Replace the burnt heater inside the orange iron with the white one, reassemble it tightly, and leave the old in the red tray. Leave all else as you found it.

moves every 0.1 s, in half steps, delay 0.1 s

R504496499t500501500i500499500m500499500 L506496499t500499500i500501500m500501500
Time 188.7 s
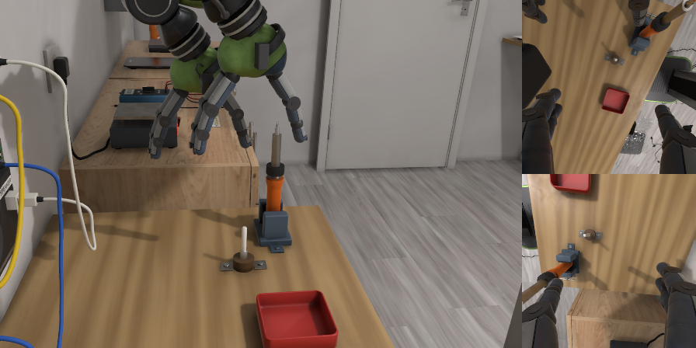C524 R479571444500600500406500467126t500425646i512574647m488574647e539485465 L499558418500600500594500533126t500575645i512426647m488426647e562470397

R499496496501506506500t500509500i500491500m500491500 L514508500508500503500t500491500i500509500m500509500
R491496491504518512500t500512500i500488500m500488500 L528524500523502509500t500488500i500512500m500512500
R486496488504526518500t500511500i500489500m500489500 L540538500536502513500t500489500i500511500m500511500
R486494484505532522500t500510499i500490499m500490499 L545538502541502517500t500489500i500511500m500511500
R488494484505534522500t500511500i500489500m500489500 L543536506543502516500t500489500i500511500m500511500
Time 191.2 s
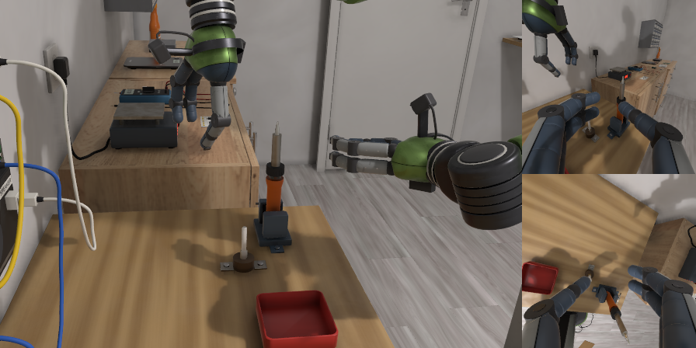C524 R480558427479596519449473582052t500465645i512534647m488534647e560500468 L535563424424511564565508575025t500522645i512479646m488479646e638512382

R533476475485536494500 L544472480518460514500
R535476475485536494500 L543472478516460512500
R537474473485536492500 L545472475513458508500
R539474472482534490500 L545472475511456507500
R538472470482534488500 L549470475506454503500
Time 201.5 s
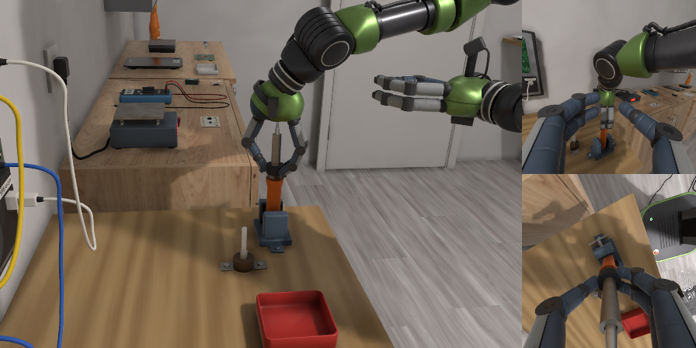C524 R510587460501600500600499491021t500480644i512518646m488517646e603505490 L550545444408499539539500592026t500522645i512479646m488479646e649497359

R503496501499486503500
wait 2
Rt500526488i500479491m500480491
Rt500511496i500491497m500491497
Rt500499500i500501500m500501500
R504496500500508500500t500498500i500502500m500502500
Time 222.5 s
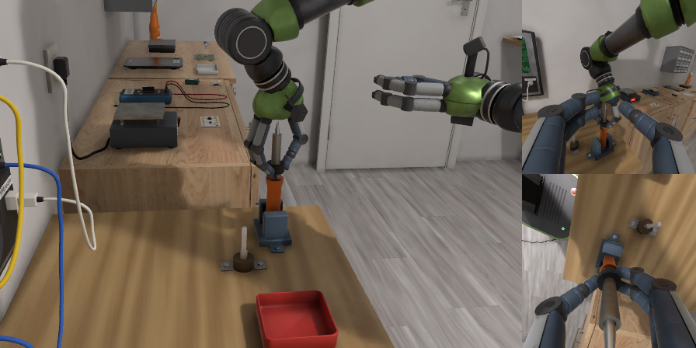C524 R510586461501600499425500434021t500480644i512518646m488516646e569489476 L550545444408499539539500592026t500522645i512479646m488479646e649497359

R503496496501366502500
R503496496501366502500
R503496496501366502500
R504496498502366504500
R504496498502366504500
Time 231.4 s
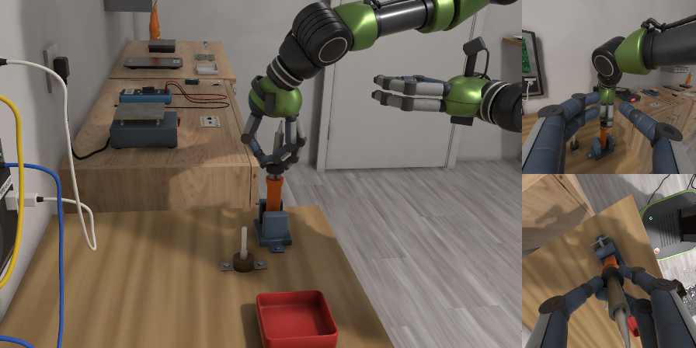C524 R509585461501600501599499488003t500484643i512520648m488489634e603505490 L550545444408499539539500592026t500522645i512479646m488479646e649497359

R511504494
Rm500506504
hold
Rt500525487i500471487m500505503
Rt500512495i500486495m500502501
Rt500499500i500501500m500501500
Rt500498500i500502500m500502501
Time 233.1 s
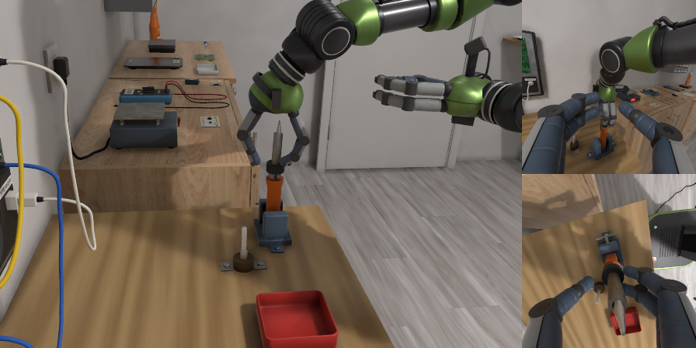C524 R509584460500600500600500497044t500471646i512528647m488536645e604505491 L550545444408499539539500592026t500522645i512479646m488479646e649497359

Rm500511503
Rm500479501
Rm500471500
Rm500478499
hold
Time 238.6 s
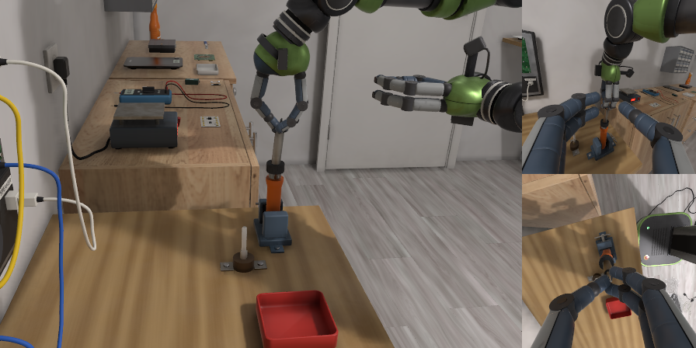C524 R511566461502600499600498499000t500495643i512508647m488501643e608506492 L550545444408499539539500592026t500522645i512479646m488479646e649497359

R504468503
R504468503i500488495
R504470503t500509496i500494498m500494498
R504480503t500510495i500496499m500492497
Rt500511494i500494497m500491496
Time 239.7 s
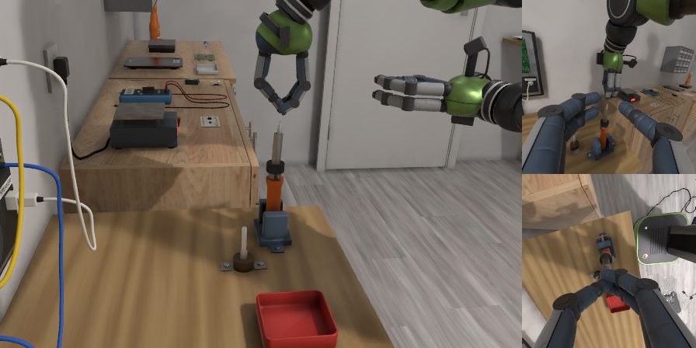C524 R512559461502600498599497484000t500498642i512497643m488503644e607506491 L550545444408499539539500592026t500522645i512479646m488479646e649497359

R497496499504628498500t500473503i500531504m500522503
R499498498504632498500t500475503m500521502
R500500500504626500500i500515501
R501514502504600500500i500506500m500506500
R499528503504570500500t500499500i500502500m500502500
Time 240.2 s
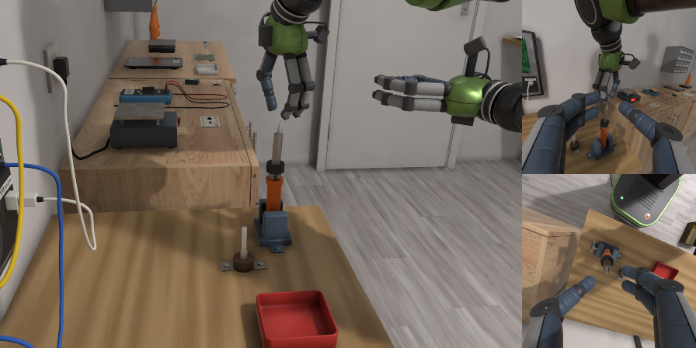C524 R511559461501600498541498409040t500471645i512528647m488527647e594502484 L550545444408499539539500592026t500522645i512479646m488479646e649497359

R499538503503552501500
R499542503501546502500
R499544503501546502500t500501501i500499500
R498546501501544502500
R497550499503544501500t500501500
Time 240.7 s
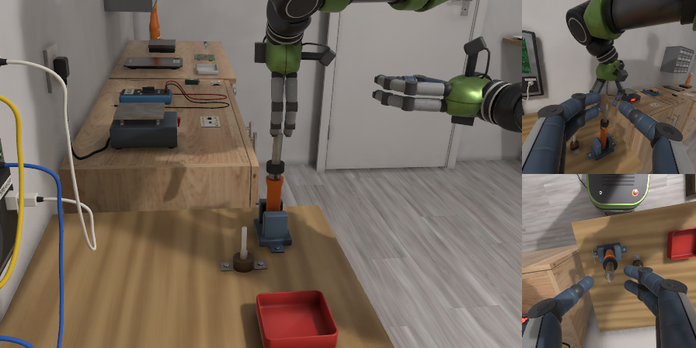C524 R510569461500600500500500400041t500470645i512529647m488528647e586499481 L550545444408499539539500592026t500522645i512479646m488479646e649497359

R498552496500544500500
R498554496500544500500
R499556498500540500500
R500550500500532500500
R503542501500522500500
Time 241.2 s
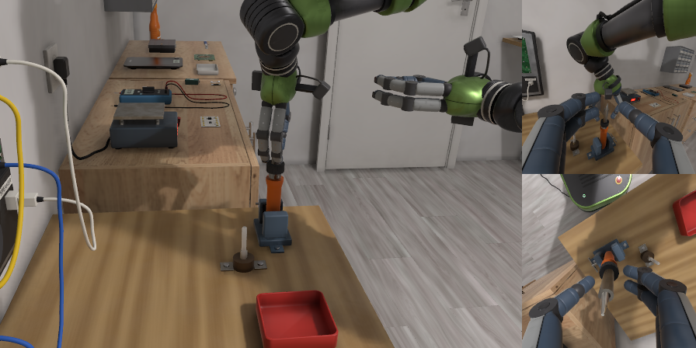C524 R510581461500600501468501405040t500471645i512528647m488528647e576493477 L550545444408499539539500592026t500522645i512479646m488479646e649497359

R503524501498512501500
R503510501
hold
R503500501500500500500
hold
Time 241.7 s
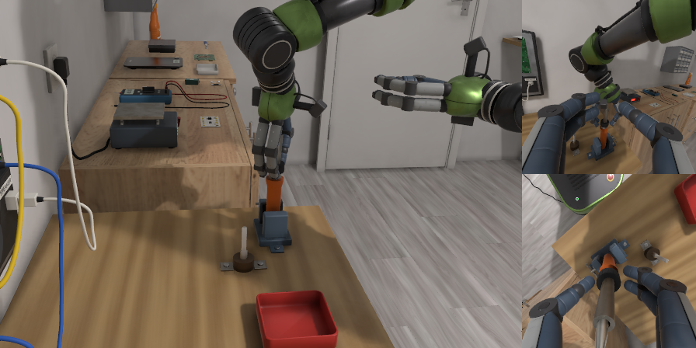C524 R510586461500600500460500408040t500471645i512528647m488528647e574492476 L550545444408499539539500592026t500522645i512479646m488479646e649497359

hold
Rt500504500i500495500m500495500
Rm500494500
Rt500504500i500495500
R501498502500498500500t500504500i500495500m500494500
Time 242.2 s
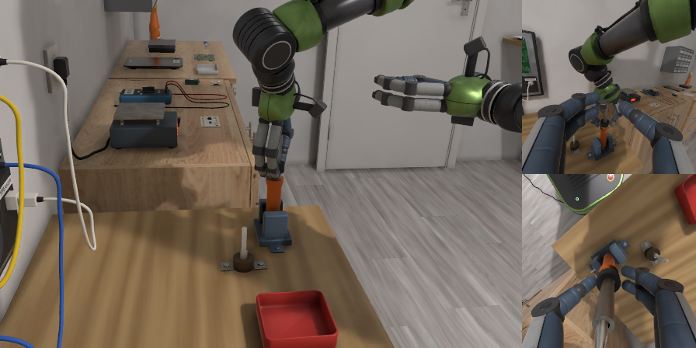C524 R510586460500600500460500408032t500475645i512524647m488524647e573492476 L550545444408499539539500592026t500522645i512479646m488479646e649497359

Rt500504500i500495500m500494500
Rt500504500i500495500m500494500
Rt500499500i500495500m500494500
Ri500498500m500499500
R503498501500498500500t500507498i500495498m500495498
R503500501500490500500t500515495i500491496m500491496
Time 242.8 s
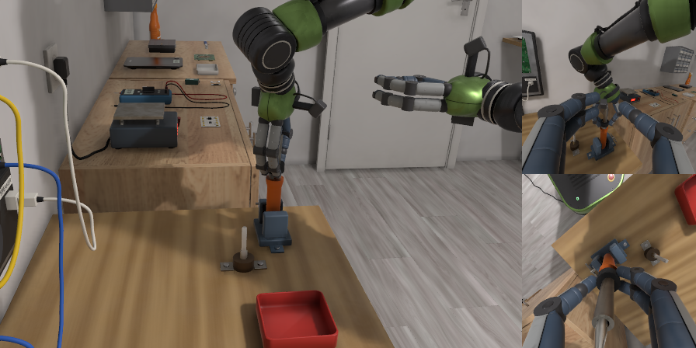C524 R510586460500600500461500408025t500476645i512519647m488518647e573492476 L550545444408499539539500592026t500522645i512479646m488479646e649497359

R503500501500456500500t500520493i500488495m500487495
R503498501498416501500t500518493
R503498501498388501500t500517494i500488496
R503498501501378502500m500489496
R507498501503374501500i500485495m500492497
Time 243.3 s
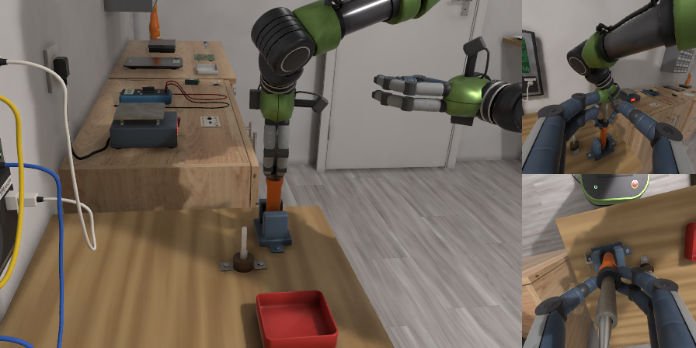C524 R509586460500600499521499402021t500479645i512520647m488513646e585498479 L550545444408499539539500592026t500522645i512479646m488479646e649497359

R510498501503374501500i500483494
R514498504500374500500i500481493m500497498
R515498506500374500500i500480493m500499499
R513498511501378502500
R511498512501384502500i500484495m500497499
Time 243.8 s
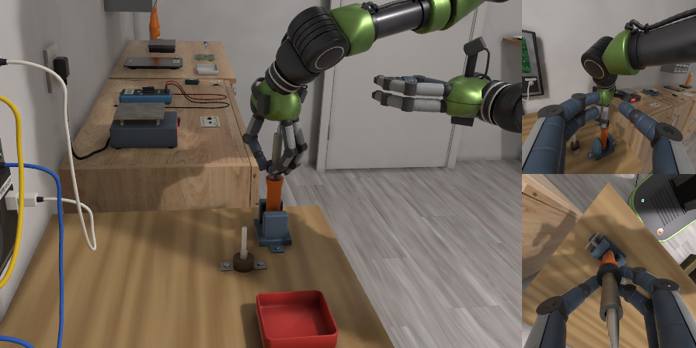C524 R509586459501600499588499453016t500481644i512521647m488506643e598503486 L550545444408499539539500592026t500522645i512479646m488479646e649497359

R509498513502418504500
R506500515501456502500t500514495i500482495m500499500
hold
R504502516500496500500
hold
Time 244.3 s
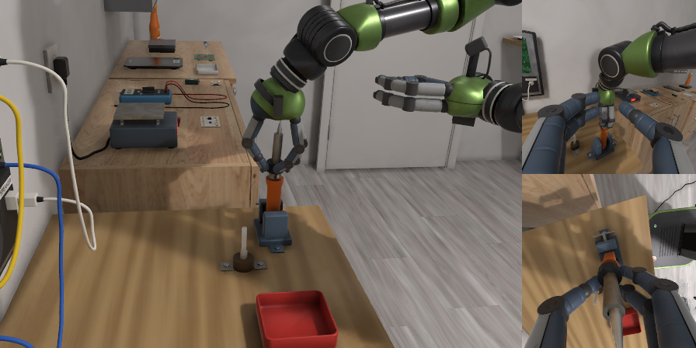C524 R509585459500600499600500497015t500482644i512522648m488505643e604505490 L550545443408499539539500592026t500522645i512479646m488479646e649497359

hold
Rt500512496i500484495
Rt500505498i500493498m500499499
Rt500499500i500501500m500501500
Rt500498500i500502500m500502500
R504502516t500497500i500503500m500504501
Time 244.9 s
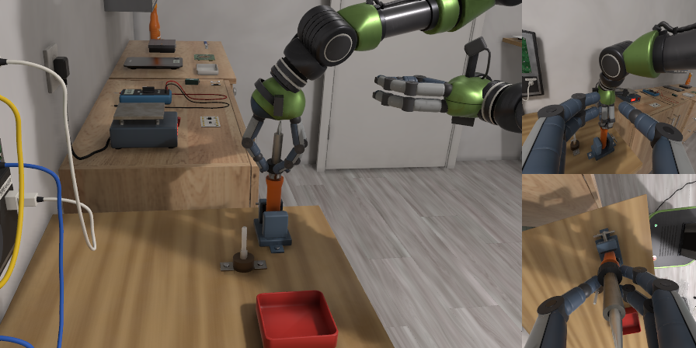C524 R509585459499600499600501498017t500481644i512524648m488505642e604505491 L550545444408499539539500592026t500522645i512479646m488479646e649497359

Rt500497500i500504500m500506502
Rt500493500i500504499m500517503
Rt500493501i500502499m500521504
Rt500497501i500500499m500523504
Ri500499499m500516502
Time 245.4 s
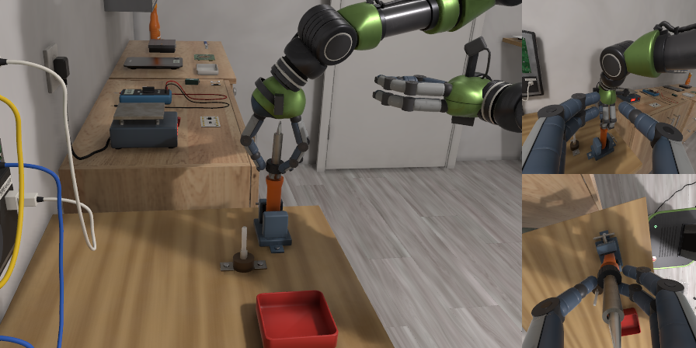C524 R510586461500600500600500497034t500473645i512527647m488522645e605505491 L550545444408499539539500592026t500522645i512479646m488479646e649497359

Rm500503501
Rt500500501m500497500
Rt500499500i500499500m500494500
hold
hold
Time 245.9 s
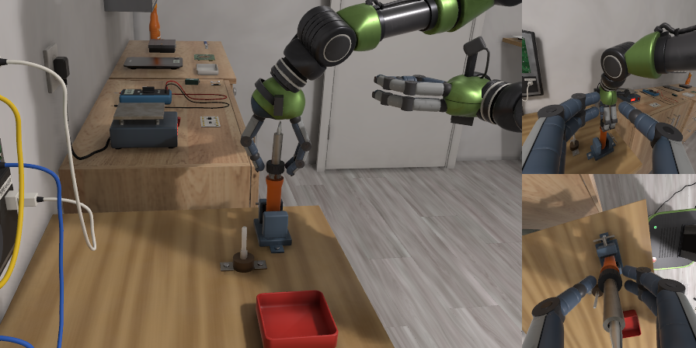C524 R510586461500600500600500497037t500473646i512526647m488528647e604505491 L550545444408499539539500592026t500522645i512479646m488479646e649497360

hold
Rt500503500i500497500m500498500
Rt500505500i500495500m500495500
R503498501500498500500i500495500
Rt500505500i500495500m500495500
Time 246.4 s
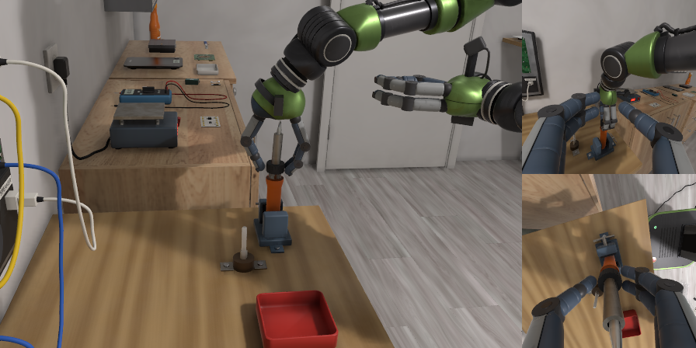C524 R510586461500600500600500498030t500476645i512523647m488524647e604505491 L550545444408499539539500592026t500522645i512479646m488479646e649497359

Rt500505500i500495500m500495500
Rt500501500i500495500m500495500
R503500501t500501500i500499500m500499500
R503500501500498500500t500509497i500493498m500494498
R502498499500492500500t500518493i500488495m500489496
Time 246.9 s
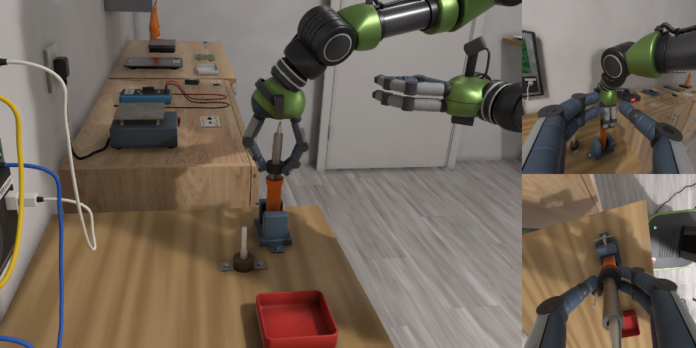C524 R510586461500600500600500498025t500477646i512519647m488520647e605505491 L550545444408499539539500592026t500522645i512479646m488479646e649497359

R502496499500486500500t500523490i500484493m500485494
R503494501500484500500t500521491
R503494501500484500500t500521491i500483494m500484494
R503492501500486500500t500520492
R503494501500488500500
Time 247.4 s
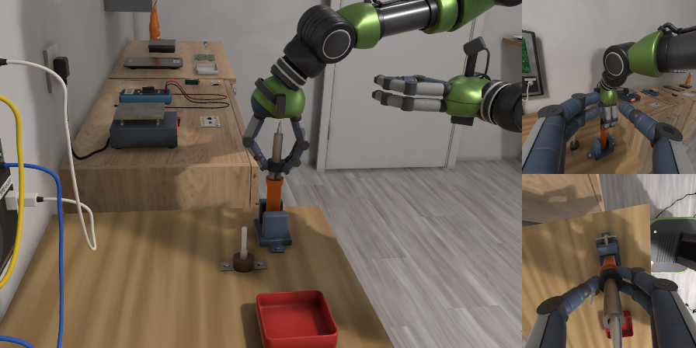C524 R510585460500600500600500509021t500481644i512519646m488519646e605505491 L550545444408499539539500592026t500522645i512479646m488479646e649497359

hold
hold
hold
hold
R502502499t500515495i500487496m500488496
R502506499500498500500t500505499i500495499m500496499
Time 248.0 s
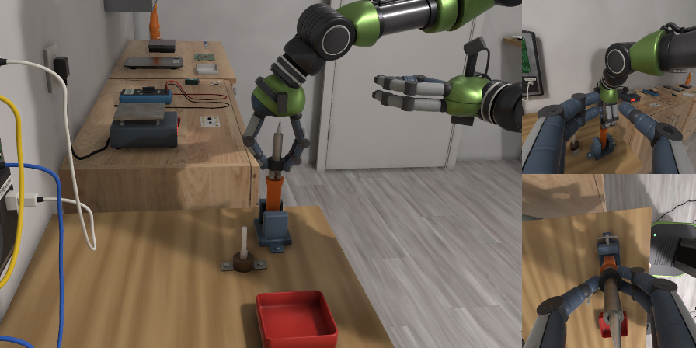C524 R510585461500600500599500513021t500481644i512519647m488519646e605505492 L550545444408499539539500592026t500522645i512479646m488479646e649497359

Rt500499500i500501500m500501500
R501502502t500498500i500502500m500502500
R501500502t500498500i500503500m500503500
R501496502
R503476501500504500500
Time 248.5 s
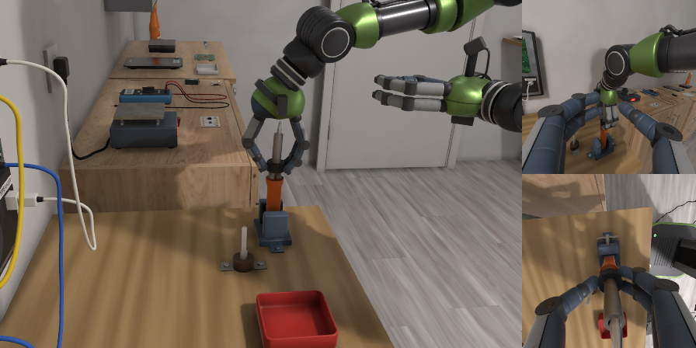C524 R510586461500600500599500514027t500478645i512522647m488522647e605505491 L550545444408499539539500592026t500522645i512479646m488479646e649497359

R504452500500508500500
R506434499502514499500i500502500
R507428496504518498500t500499500m500501500
R506434494505518497500
R505446493505516497500t500498500
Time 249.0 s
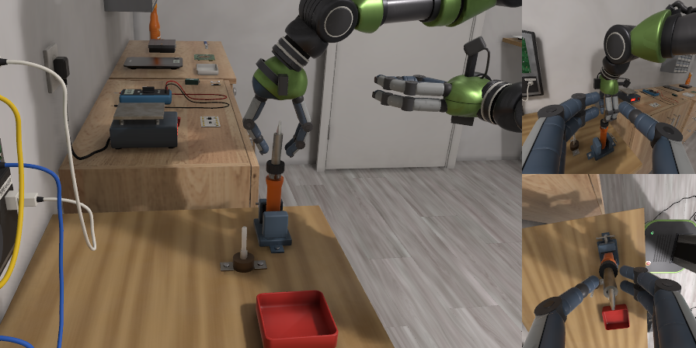C524 R510574460501600501600499505029t500477645i512524647m488523647e607506492 L550545444408499539539500592026t500522645i512479646m488479646e649497359

R504468495
hold
R503496501
hold
hold
R502498499t500504500i500494499m500495500
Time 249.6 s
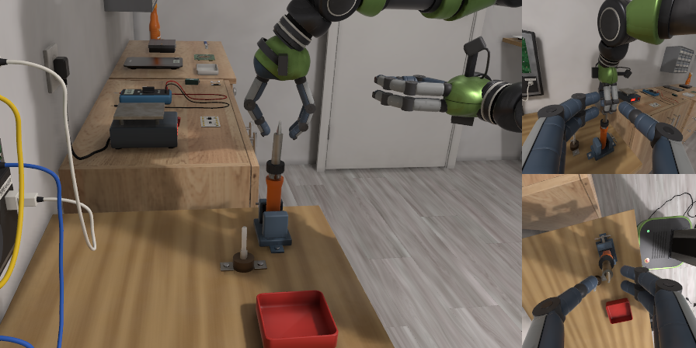C524 R511569459502600503600498499032t500475645i512524647m488523647e607506491 L550545444408499539539500592026t500522645i512479646m488479646e649497359

hold
Rm500495500
Rt500501500i500498500m500499500
Rt500508498i500494498m500494498
Rt500502500i500499500m500498500
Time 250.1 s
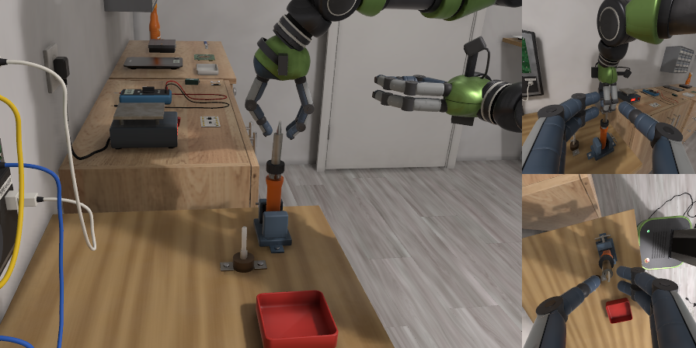C524 R511568459502600503600498499021t500480645i512518646m488518646e607506491 L550545444408499539539500592026t500522645i512479646m488479646e649497359

Rt500508497i500494498m500493498
Rt500500501i500500501m500499500
Rt500498501i500502501m500502501
hold
hold
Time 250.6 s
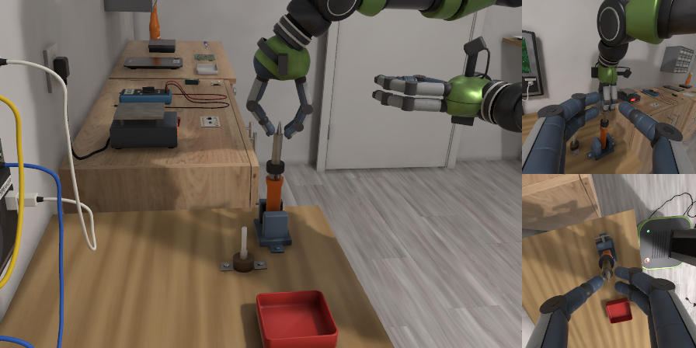C524 R511568459502600503600498499017t500482645i512517646m488516646e607506491 L550545444408499539539500592026t500522645i512479646m488479646e649497359

Rt500503500i500496500m500496500
Rm500495500
Rt500504500i500495500m500495500
Rt500504500i500495500m500495500
Rt500504500i500495500m500495500
Rt500504500i500495500m500495500
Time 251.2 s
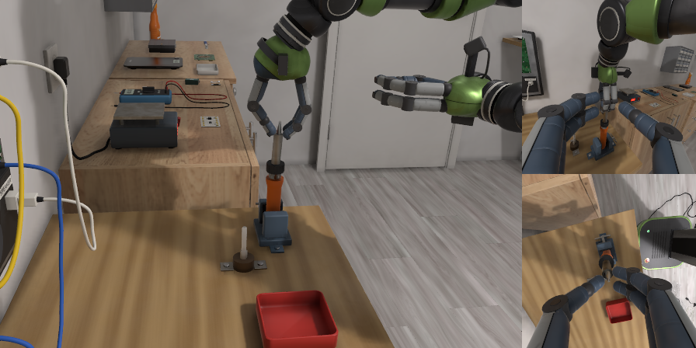C524 R511568459502600503600498499008t500486645i512512647m488511647e607506491 L550545444408499539539500592026t500522645i512479646m488479646e649497359

Rt500504500i500495500m500495500
Rt500504501i500495500m500495500
Rt500502499i500498499m500498499
Rt500508495i500492496m500494496
Rt500515491i500487493m500489494
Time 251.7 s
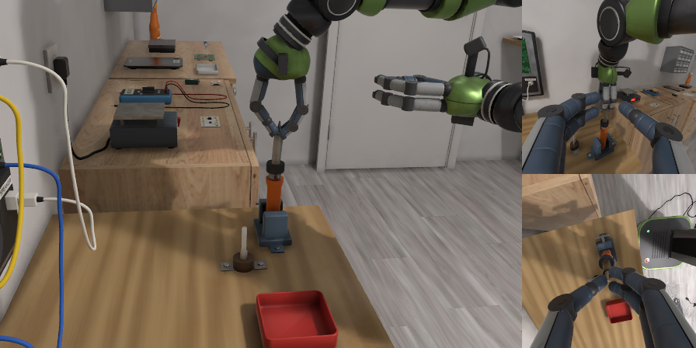C524 R511568459502600503600498499000t500490646i512509647m488505646e607506491 L550545444408499539539500592026t500522645i512479646m488479646e649497359

Rt500516491i500485493m500489494
Rt500514493i500485493
hold
hold
R502496499i500484492m500494497
R503492501
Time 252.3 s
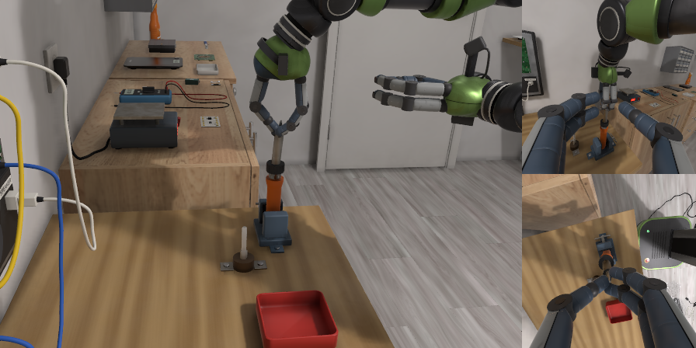C524 R511568459502600503600498499000t500492643i512509647m488500643e607506491 L550545444408499539539500592026t500522645i512479646m488479646e649497359

R503488501
R503484501
R503480501
R503474501t500512494
R503470501t500509496i500493498m500494498
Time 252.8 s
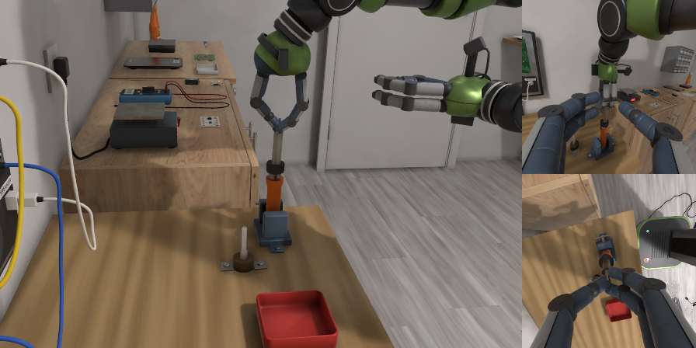C524 R511566459502600503600498499000t500495642i512503644m488500643e607506491 L550545444408499539539500592026t500522645i512479646m488479646e649497359

R503470501t500509496i500497499m500493497
R503478501t500511494i500495498m500491496
hold
Rt500511494i500494497
hold
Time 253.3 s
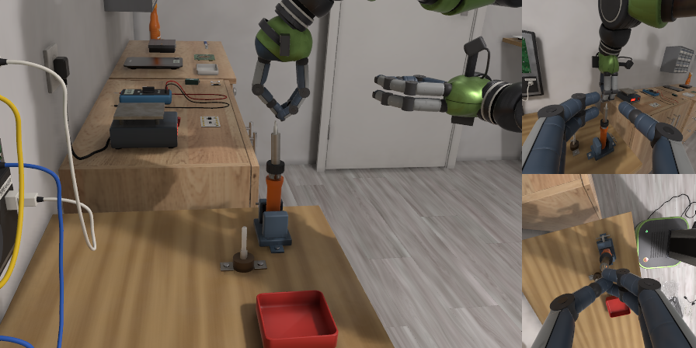C524 R511561459502600503600498499000t500497642i512499643m488501644e607506491 L550545444408499539539500592026t500522645i512479646m488479646e649497359

hold
R494500501502502495500t500509496i500496498m500493497
R488500502502502492500t500498500i500506501m500503500
R488500502502502492500t500487502i500517503m500514502
R494502501t500483503i500520504m500518503
R498510501
